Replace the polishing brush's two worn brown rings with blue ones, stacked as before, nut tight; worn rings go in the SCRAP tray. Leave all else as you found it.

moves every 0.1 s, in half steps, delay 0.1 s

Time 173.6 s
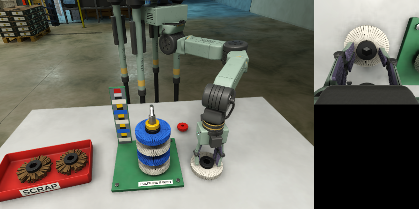C534 R540631364500600500400500491053e579567446

R500500500500500500490
R500500500500500500490
R500500500500500500490
hold
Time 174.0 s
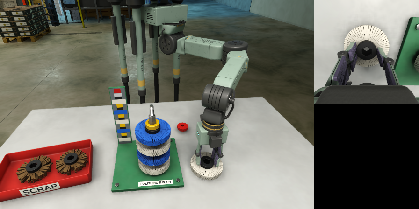C534 R540631364500600500400500491047e579567446

hold
hold
R500488500
R500472500
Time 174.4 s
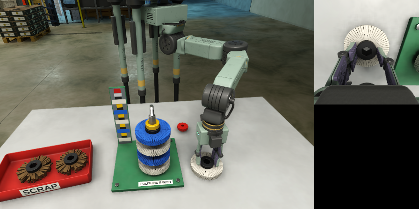C534 R540631364500600500400500491046e579567446

R498446501
R498422501
R493406499
R487402499
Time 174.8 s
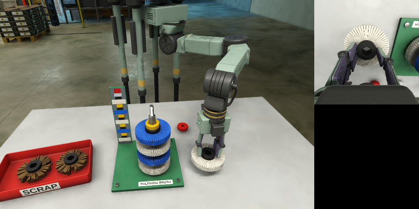C534 R540618364500600499400500491046e579561446

R483396501
R483396501
R481394501
R479396502
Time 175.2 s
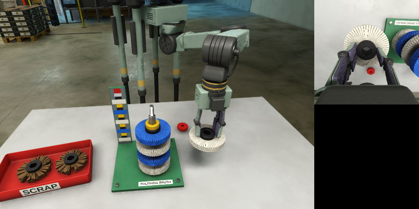C534 R536595364500600500400500491046e575550445

R479396502
R477394501
R474396500
R466402501
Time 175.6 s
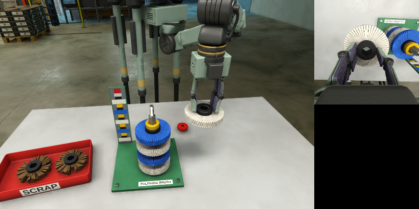C534 R531572364500600500400500491046e567540444

R444426502
R421452503
R406482504
R399500503
